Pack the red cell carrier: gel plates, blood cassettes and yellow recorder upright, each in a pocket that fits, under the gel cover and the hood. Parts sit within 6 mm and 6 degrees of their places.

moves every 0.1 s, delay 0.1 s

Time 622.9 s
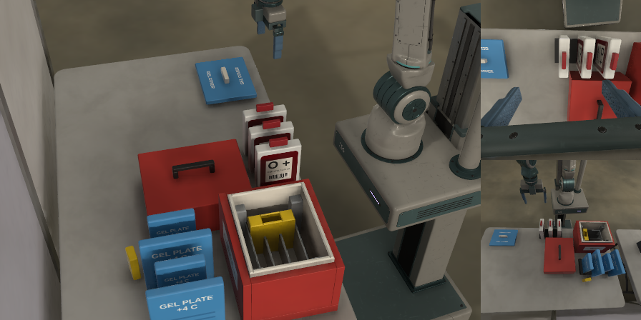C544 R519751614500600500532500405110e596667580

hold
B499500505
B495500518
B490500537
B486499553
R501500499 B484499563
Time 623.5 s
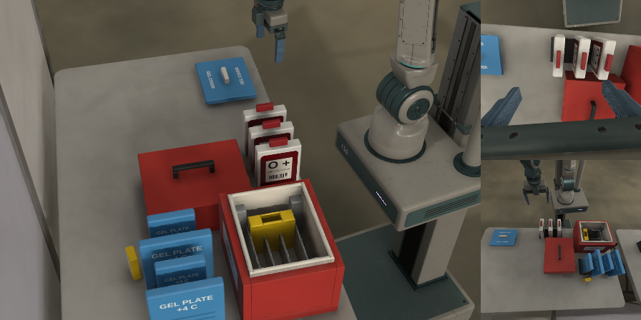C544 R519751608500600500539500408110e598667580

R500500499 B483499566
B483499564
B485499558
B488499545
B492500528
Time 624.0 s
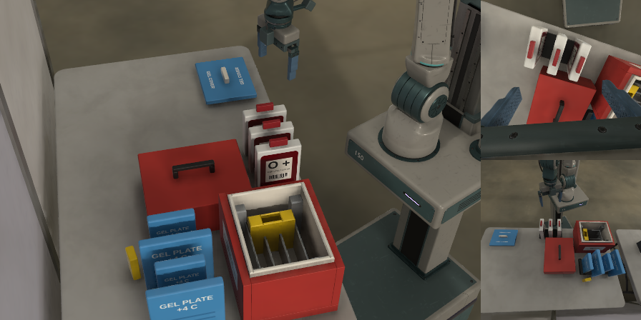C544 R524751588500600500559500419110e606667580

B498500512
R499500501 B510500511
B525500525
R498501498 B540501544
R499501497 B550502557
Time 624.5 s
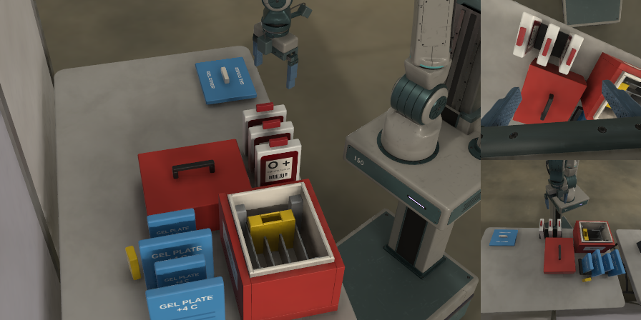C544 R519751577500600500565500424110e605667576

B554503561
R500500499 B550503557
B541502546
B527501528
B511500510
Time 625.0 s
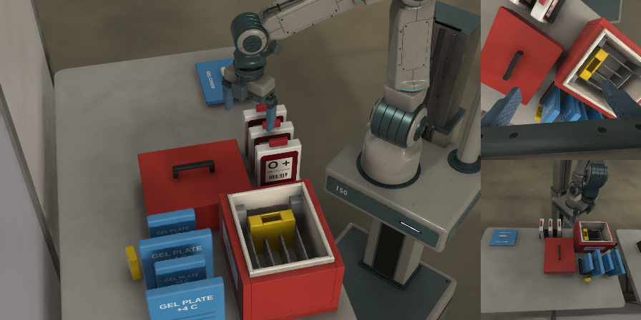C544 R505751538500600501579500438110e588667554

R501499503
hold
hold
hold
hold
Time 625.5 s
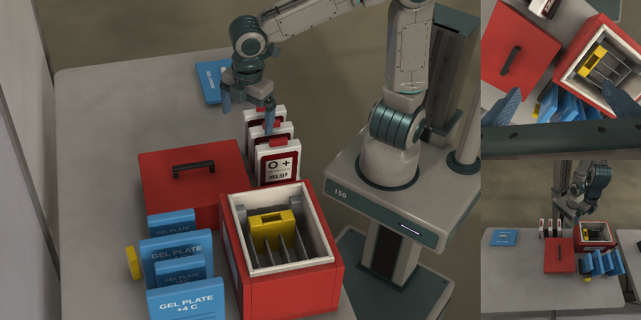C544 R504751537500600500579500439110e587667552

R499501499500501500460
R490509494500504500460
R480518487500508500460
R468528479500513500474
R460534474500517501500
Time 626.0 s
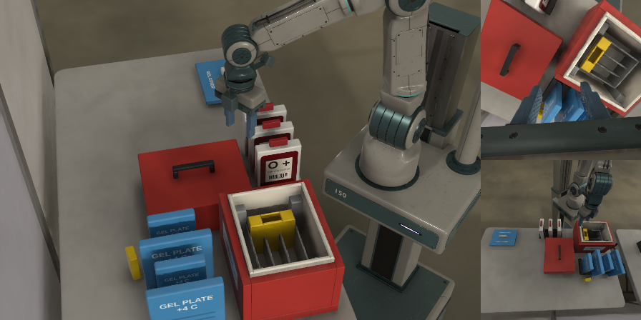C544 R499756533501600500574500432044e582668546

R457538473500519501500
R457539472500519500500
R456539472499519501500
R456538471499518501500
R458537472499518501500
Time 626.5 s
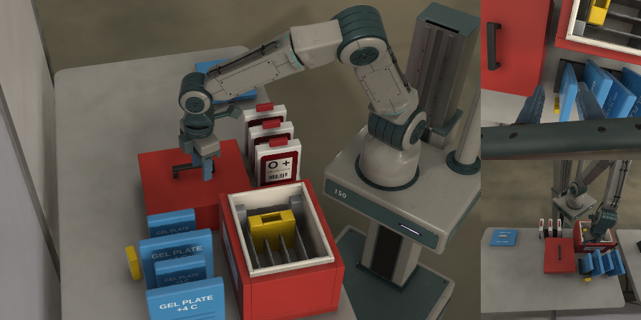C544 R476776518500600500546500411044e558680520

R460536474500517501500
R468529479500514501500
R478520485499510501500
R489509492499505501500
hold
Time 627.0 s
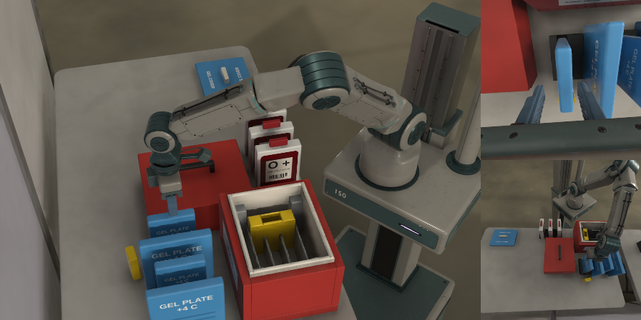C544 R459792508500600500522500402044e540697508

hold
hold
hold
R500512498500501500500e497507494
R501523496e495511491
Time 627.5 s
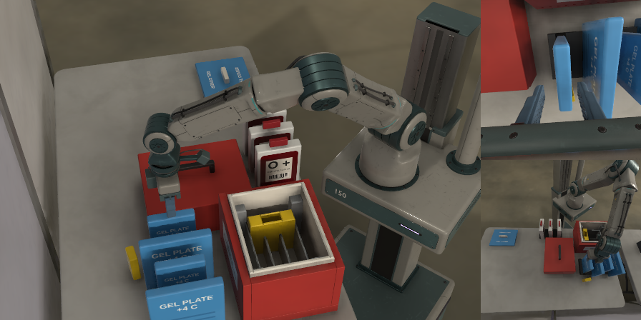C544 R458792507499600500522500402044e539698507

R501525497
R501519499
R500510501
hold
R500500500
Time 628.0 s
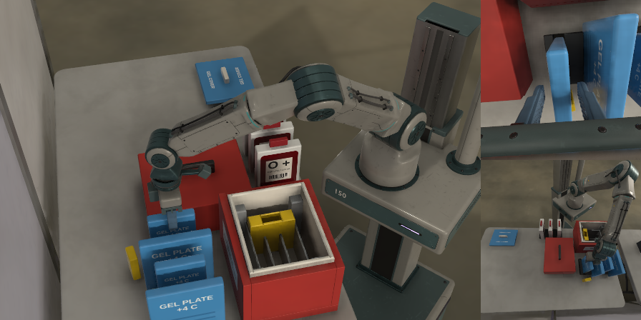C544 R459802506500600500521500402044e536702504

hold
R500500500500500500460
R500500500500500500460
R500500500500500500460
R500500500500500500490
R500498500500500500490
R500489500500500500490
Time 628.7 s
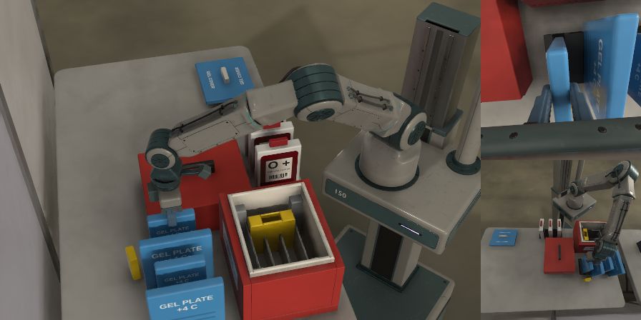C544 R459802506500600500521500402024e536702504

R501476500
R502460500
R503447499
R505439497
R508437496e520480508
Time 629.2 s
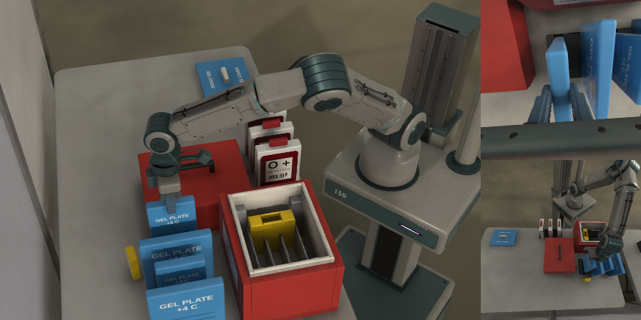C544 R460783506500600500521500402024e543694508

R513438493
R519441491
R530448487
R540458482499500500500
R549474478
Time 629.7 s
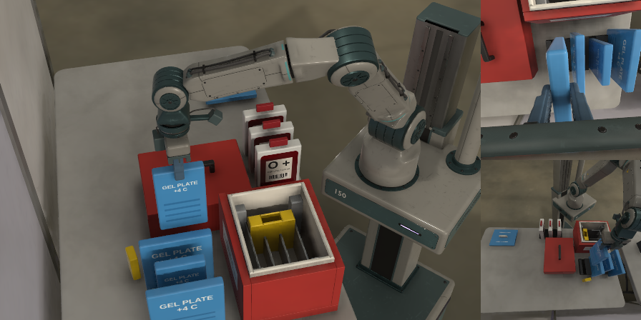C544 R468756502500600501521501402024e555685512

R554489476
R557498474
R558500474
R558500475
R558500475
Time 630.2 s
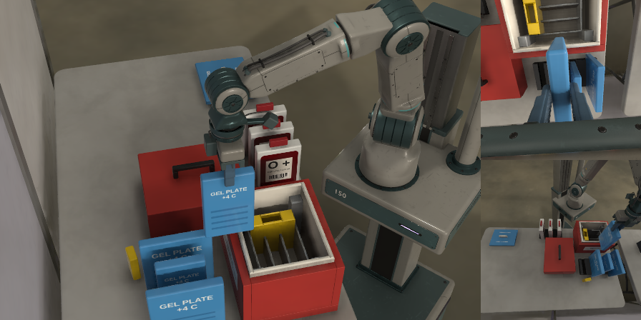C544 R497750489499600500521500402024e577673521

R556500475
R553500476
R542500481
R529500487
R514499494
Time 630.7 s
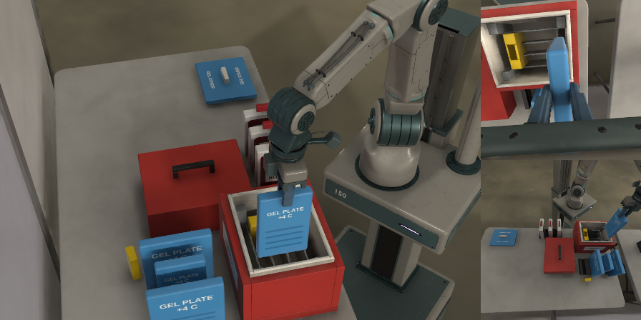C544 R526751476499600500521500402024e587669535

hold
hold
R500499500
R500501501
R499510503
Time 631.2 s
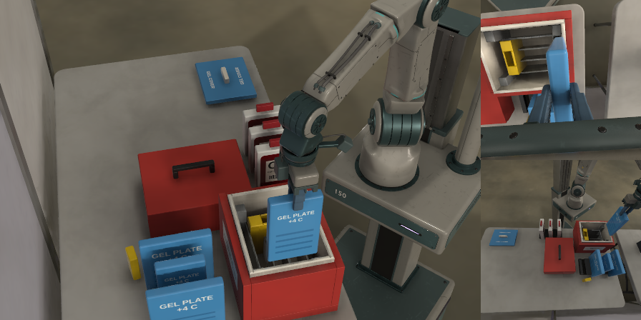C544 R528751475499600500521500402024e588669536

R498520505
R498527503
R499529501501500500500e501503482
R500530500
R500529500
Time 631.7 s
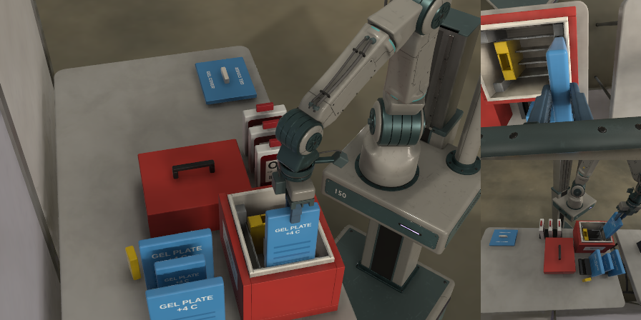C544 R528764476500600500521500402024e587669531

R500529501
R500531501
R500535501
R500539500
R500539501
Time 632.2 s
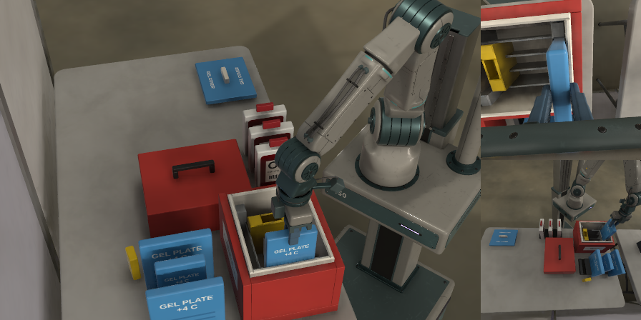C544 R528783476500600500521500402024e586672520

R500535501
R500524501
R500513501
R500505501
hold
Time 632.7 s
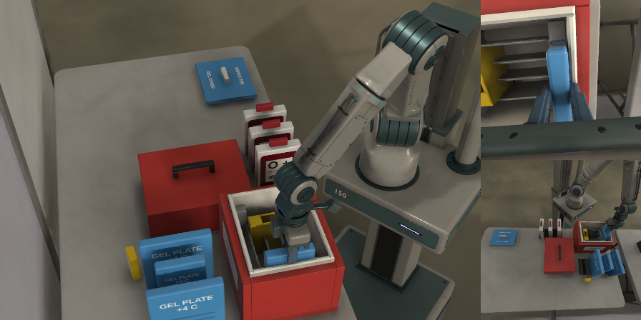C544 R528796476500600500522500402024e582677510

hold
R500501500
R500501500500500500520
hold
hold
hold
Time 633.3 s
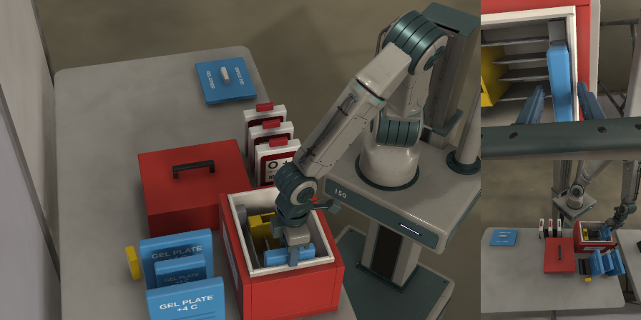C544 R528797476500600500522500402044e582677510

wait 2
R500483500
R498467501
R485463505
R468471509e495499504
R450485512
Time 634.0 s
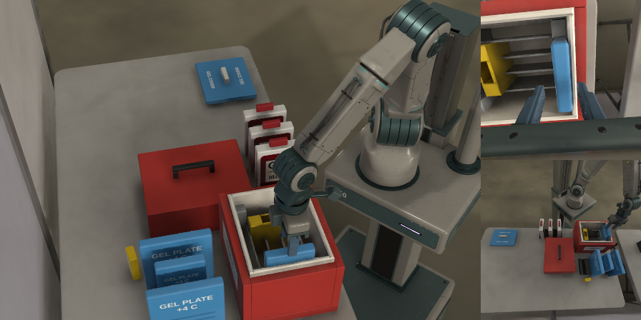C544 R525786477499600500522500402044e583674516

R439498516
R433508518
R433513518
R436516517
R439516516
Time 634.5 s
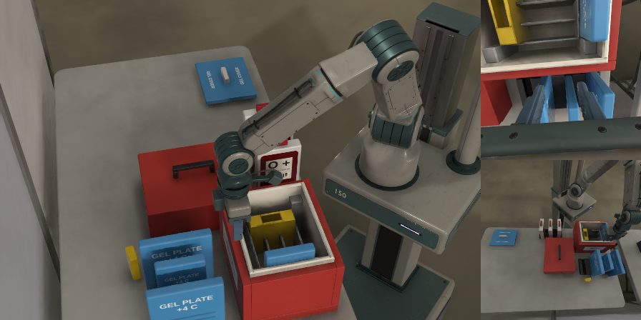C544 R494785485500600500521500402044e567682507

R451514513
R465510509
R483504504
R495501501
R500500500
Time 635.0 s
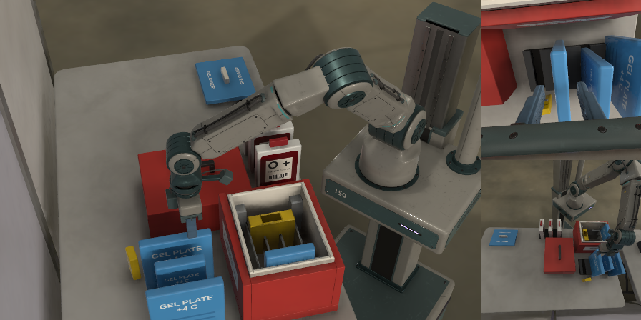C544 R471791491500600500521500402044e549693504

R500500500500500500500
R500500500
R499501500
R491504497
R482508495
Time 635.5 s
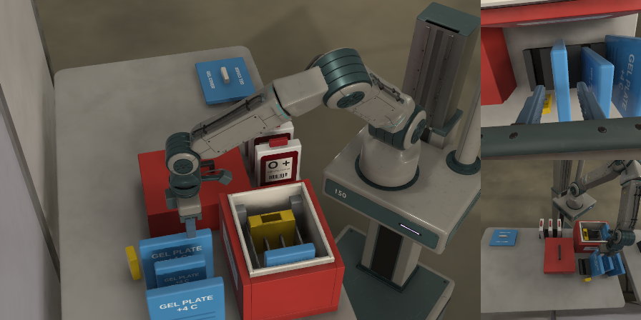C544 R471791491500600500521500402044e548693504

R479516495
R483523497e483521491
R491521498
R497515499
R500508501
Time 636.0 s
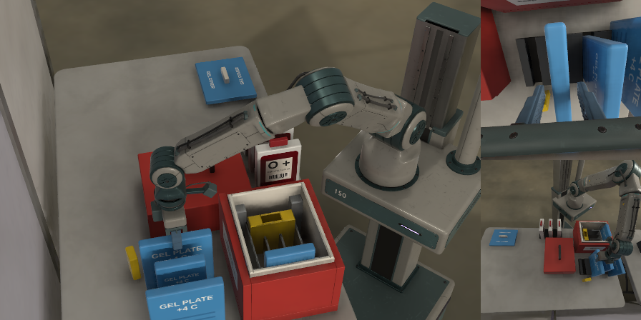C544 R463800489500600500521500402044e540702500

hold
hold
hold
R500499500500500500460
R500500500500500500460
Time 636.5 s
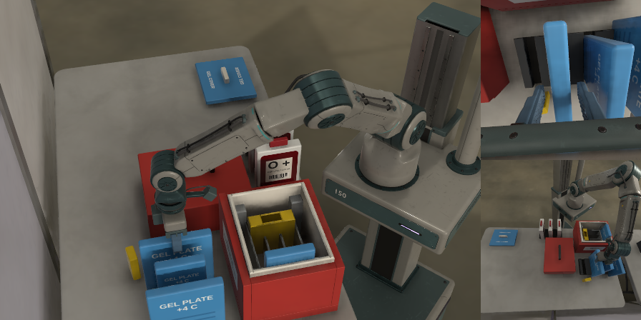C544 R463802490500600500521500402044e540703500

R500500500500500500465
hold
R500498500
R500489500
R500476500
R500458500
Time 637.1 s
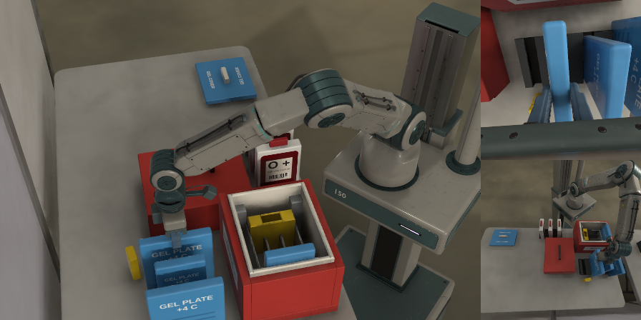C544 R463798489501600500521500402024e541701501

R500443500
R501435499499499501500
R504435501499498501500
R512437503500494501500
R521440504500488500500e525476515
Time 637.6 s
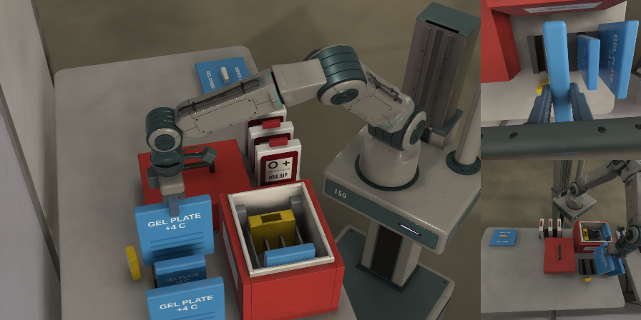C544 R464769490500600500523500403024e547693506

R532448505499482500500
R540458508499477500500
R547468510500473500500
R552475510500471500500
R554483510500469500500
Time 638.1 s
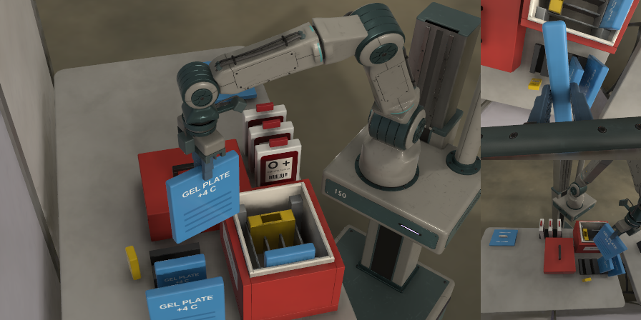C544 R487746494500600501564500423024e569675522

R555488510499469500500
R555493511499469499500
R556496510500468499500
R556498511500468500500
R556500510500468500500
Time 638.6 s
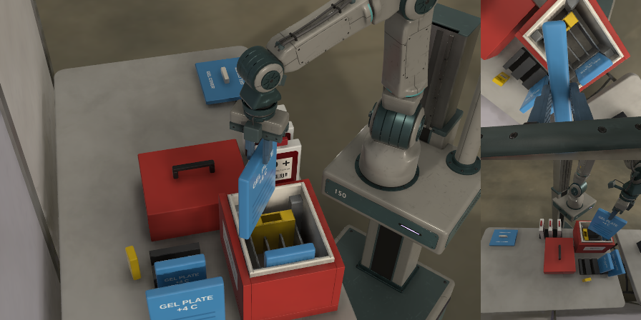C544 R513743499500600501594500466024e584668542

R555501510500469499500
R552501509500470499500
R541501508500476499500
R529500506500484500500
R515499502500492500500
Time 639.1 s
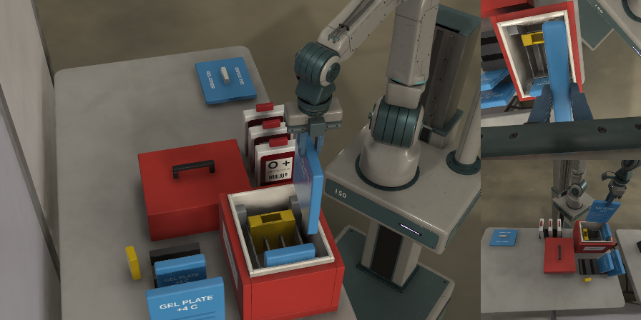C544 R538744504500600501599500517024e596668567

hold
hold
hold
R500511499
R500525499500499500500
